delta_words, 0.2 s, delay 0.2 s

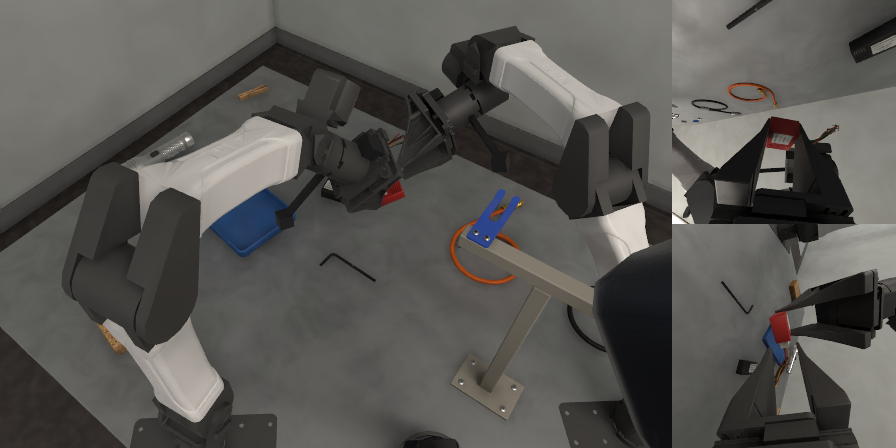R 110 580 580, -85 39 -35, -33 -92 -23, 32. L 52 606 544, 66 68 31, -27 -17 95, 34. Camera 741, 0 78 63, 100 0 0

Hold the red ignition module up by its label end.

R left 18 down 1 near 6 tipaway 1 ccw 2 L right 5 down 1 near 5 tipaway 0 close 10
